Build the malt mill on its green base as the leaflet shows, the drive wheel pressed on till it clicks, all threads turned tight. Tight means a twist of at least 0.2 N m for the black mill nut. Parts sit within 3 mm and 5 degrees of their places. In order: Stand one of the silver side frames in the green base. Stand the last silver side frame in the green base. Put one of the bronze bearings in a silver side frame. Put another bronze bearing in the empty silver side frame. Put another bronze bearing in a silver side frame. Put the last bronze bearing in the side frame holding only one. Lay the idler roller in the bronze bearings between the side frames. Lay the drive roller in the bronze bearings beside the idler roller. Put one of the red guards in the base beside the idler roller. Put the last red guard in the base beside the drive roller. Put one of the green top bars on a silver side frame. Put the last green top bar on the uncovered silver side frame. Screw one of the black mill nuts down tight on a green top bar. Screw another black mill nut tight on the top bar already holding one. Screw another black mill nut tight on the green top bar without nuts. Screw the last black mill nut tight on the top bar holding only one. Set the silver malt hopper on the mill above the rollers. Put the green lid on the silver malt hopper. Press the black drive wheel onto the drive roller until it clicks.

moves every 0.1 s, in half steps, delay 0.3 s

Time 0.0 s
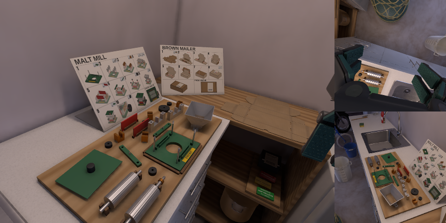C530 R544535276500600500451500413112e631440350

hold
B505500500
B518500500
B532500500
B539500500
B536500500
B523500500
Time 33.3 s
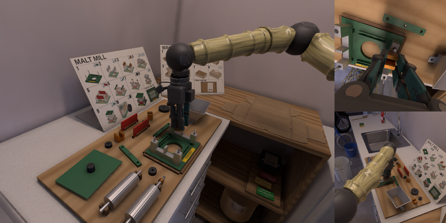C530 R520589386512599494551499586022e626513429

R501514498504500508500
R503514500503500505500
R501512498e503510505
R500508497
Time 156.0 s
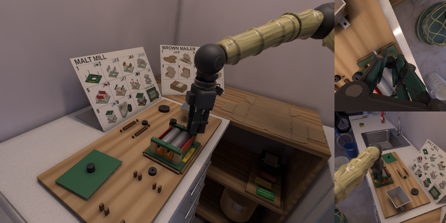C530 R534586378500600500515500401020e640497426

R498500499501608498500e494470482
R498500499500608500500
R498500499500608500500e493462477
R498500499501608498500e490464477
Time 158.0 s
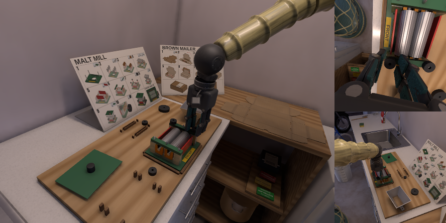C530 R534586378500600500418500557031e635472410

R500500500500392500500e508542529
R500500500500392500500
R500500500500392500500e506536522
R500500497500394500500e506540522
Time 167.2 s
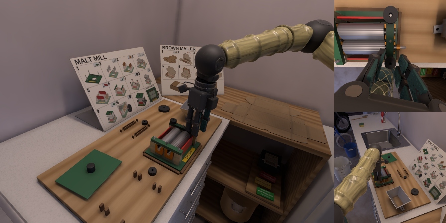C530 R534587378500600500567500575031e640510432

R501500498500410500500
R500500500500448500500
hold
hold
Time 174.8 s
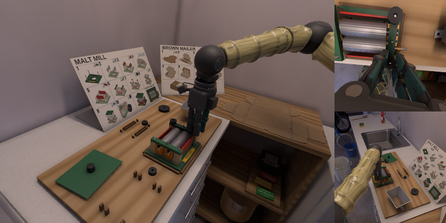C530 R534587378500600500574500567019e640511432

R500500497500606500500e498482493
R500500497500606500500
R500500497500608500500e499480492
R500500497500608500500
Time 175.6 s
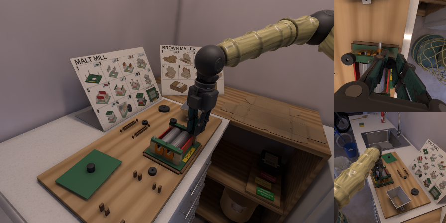C530 R534587378500600500567500426019e640502429

R498498499500608500500e497474488
R498498499500608500500
R498498499500606500500e495476486
R498498499500608500500
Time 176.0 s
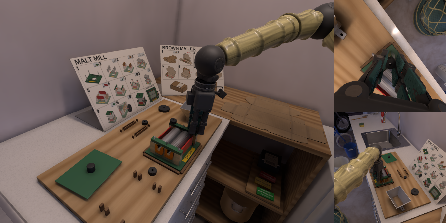C530 R534587378500600500494500400019e639497426

R498498499500608500500e496468482
R498498499500608500500e495468481
R498498499500606500500e493466479
R498498499500606500500e493462477
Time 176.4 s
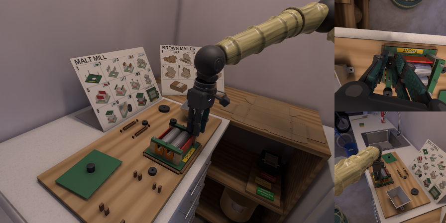C530 R534587378500600500424500435019e639491423

R498498499500608500500e493460474
R498498499500608500500e491460470
R498498499500608500500e490458467
R498498499500610500500e488454463
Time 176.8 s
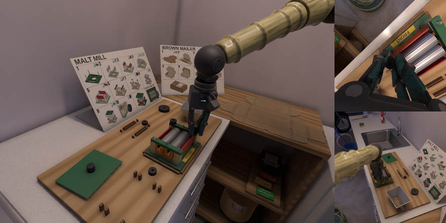C530 R534587378500600500400500508019e638483419

R498498499500584500500
R498498499500540500500
Re498498499
hold
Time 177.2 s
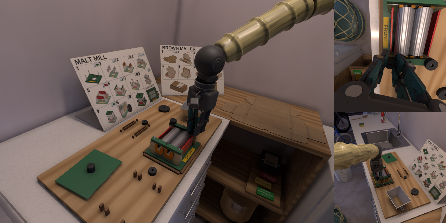C530 R534587378500600500436500577019e636474412

R498498499500498500512
R498498499500470500500e504516511
R501500498501426498500e509534527
R502502501501398498500
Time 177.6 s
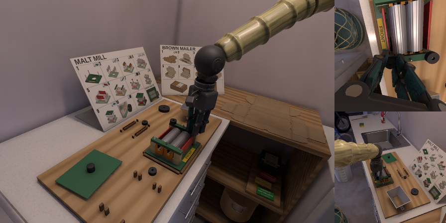C530 R534587378500600500443500582020e635472410

R500500500500390500500e510546536
R500500497500392500500
R501500498500394500500e509544530
R500500500500392500500
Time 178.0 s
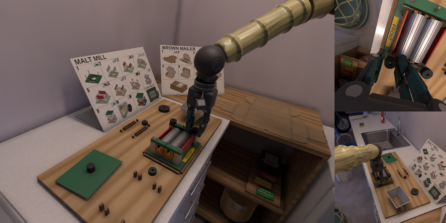C530 R534587378501600501408500540031e636477414

R500500500498392499500e506540525
R498500499498394499500
R501500498500394500500e505536519
R501500498500392500500
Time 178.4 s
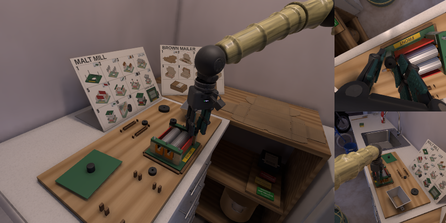C530 R534587378500600501404500472031e638486420

R500500500500392500500e500534516
R498500499500394500500
R498500499500394500500e502528514
R501500498500392500500
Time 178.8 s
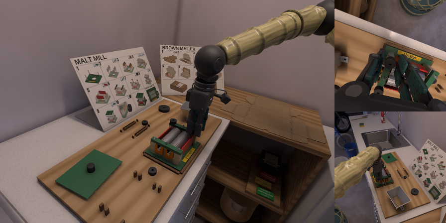C530 R534587378500600500462500407031e639493424

R501500498500392500500e503528512
R500500500500394500500
R498500499500392500500e501526511
R498500499500392500500
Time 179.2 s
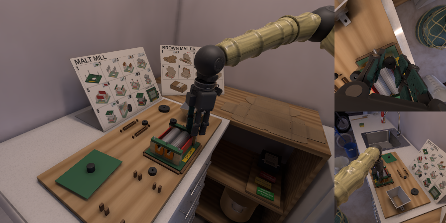C530 R534587378500600500540500408031e640499427

R501500498500394500500e501524508
R501500498500394500500
R500500500500392500500e501524508
R498498499500392500500
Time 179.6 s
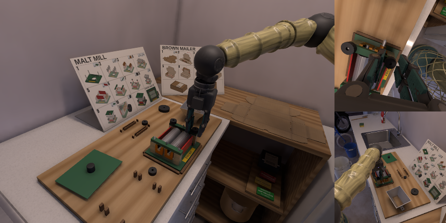C530 R534587378500600500589500455031e640504429

R500500500500394500500e499522507
R498498499500396500500
R501500498500398500500e499522507
R501500498500398500500
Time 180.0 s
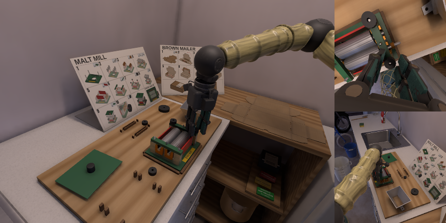C530 R534587378500600500591500542031e640509431

R500502500500398500500
R498500499500398500500e499516504
R500498497500404500500
R501500498500440500500
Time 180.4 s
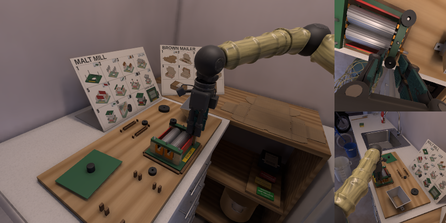C530 R534587378500600500537500593031e640513433

R500500500500478500500
hold
hold
R500498497500542500468e498498499
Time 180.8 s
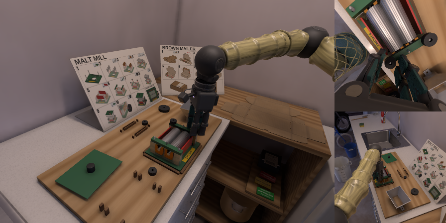C530 R534587378500600500483500599031e640515433

R501498498500584500500
R500500500500602500500e497488495
R500500500500604500500
R500500500500604500500e499484494
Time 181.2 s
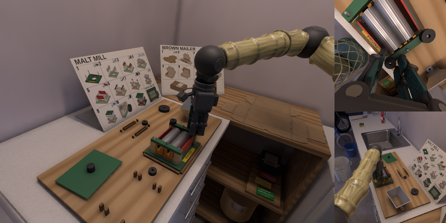C530 R534587378500600500503500600021e640515433

R500500500500602500500
R500500500500602500500e499484494
R500500500500606500500
R500500500500608500500e498484493
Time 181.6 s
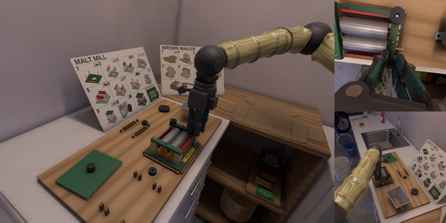C530 R534587378500600500571500570019e640512432

R500500497500606500500
R498500499500606500500e498482493
R498500499500608500500
R500500500500608500500e499480492
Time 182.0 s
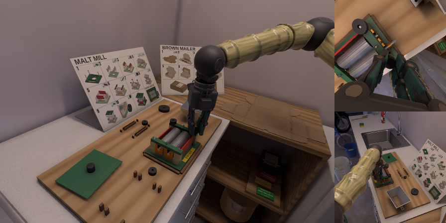C530 R534587378500600500600500500019e640508431

R500500500500608500500
R500500500500608500500e497478490
R498500499500608500500e497478490
R498498499500606500500e497478490
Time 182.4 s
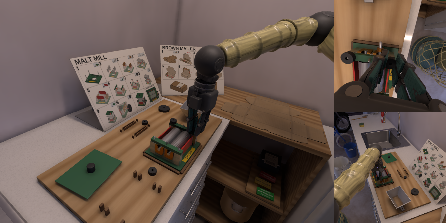C530 R534587378500600500570500428019e640503429

R498498499500608500500
R498498499500608500500e498472486
R498498499500608500500
R498498499500608500500e497472485
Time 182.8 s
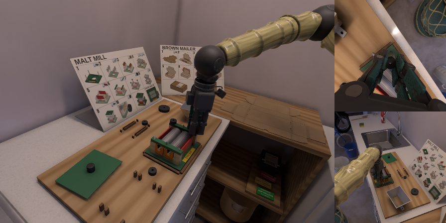C530 R534587378500600500498500400019e639498427

R500498497502610501500e495470483
R500498497502612501500
R498498499500612500500e494464478
R498498499500614500500e493466479
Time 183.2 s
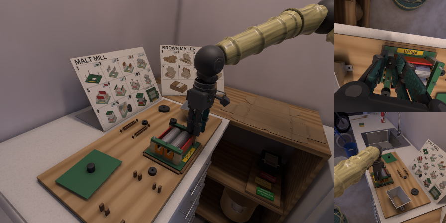C530 R534587378500600500428500430020e639492424

R500498497500614500500
R498498499500612500500e492458471
R498498499500590500500
R498498499500550500500
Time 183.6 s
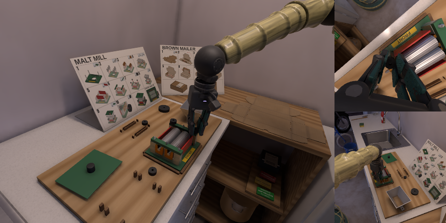C530 R534587378500600500400500493020e638485419

hold
hold
R498498499500502500515
hold
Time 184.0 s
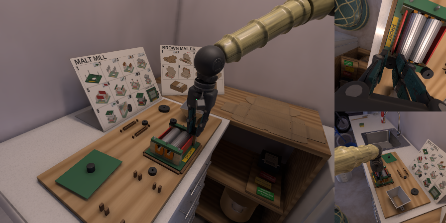C530 R534587378501600500414500551021e636478414

hold
R501500498
R501498498
R501480498e509498502
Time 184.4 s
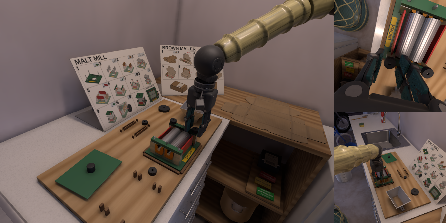C530 R534587378501600500415500552036e636478414

R498458499500494500500e516492500
R490444490500470500500e508494499
R479442478500440500500e497502500
R471462472500420500500e481514505
R468486470500410500500e468524508
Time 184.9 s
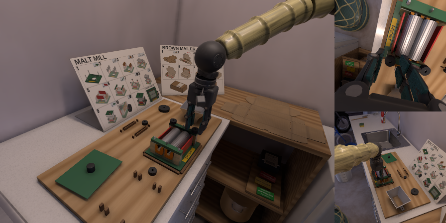C530 R534583378500600500414500551036e638477414

R466502468500406500500e461530508
R469508468500408500500e458532508
R469510468500408500500e458532508
R467510467500406500500e458532505
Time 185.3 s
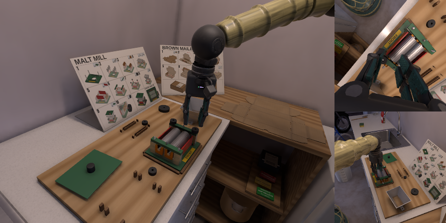C530 R528575373500600500400500499036e635479415

R467512467500406500500e458532502
R469510468500406500500e459532504
R468510470500408500500e460530502
R468512470499408502500e457532500
